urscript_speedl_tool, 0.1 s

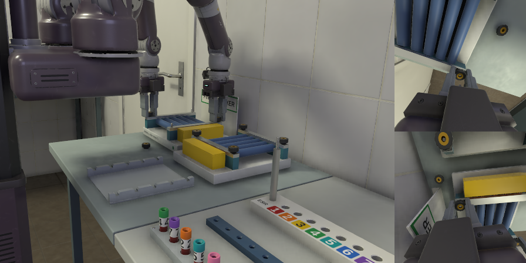R 73 256 1158, 0 100 0, -80 0 -60, 25. L -156 257 1210, 1 100 -1, -74 0 -68, 24. Base. Camera 339, 1 25 97, 100 -3 0

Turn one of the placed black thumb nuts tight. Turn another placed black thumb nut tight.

speedl(in_tool([-0.001, -0.001, -0.005, 0.04, 0.01, 0.01]), a=5) # right
rq_move(213) # right
speedl(in_tool([0.000, 0.000, 0.000, 0.04, 0.01, 0.01]), a=5) # left
rq_move(209) # left
set_base([0.000, 0.000, 0.00])
